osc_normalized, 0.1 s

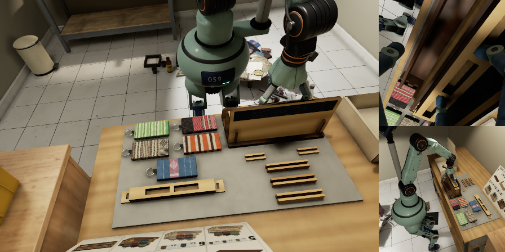R 380 119 132, -11 -1 -99, 99 0 -11, 101, tips 0 -63 147, 48 27 146, -50 27 146. Base. Camera 845 -143 612, -65 -1 -76, 9 99 -8

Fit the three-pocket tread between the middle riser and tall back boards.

[-0.001, 0.000, -0.015, 0.000, 0.000, 0.000, -0.21, 0.000, 0.000, 0.000, 0.000, 0.000, 0.000, 0.000, 0.000, 0.000, 0.000, 0.000, 0.000]
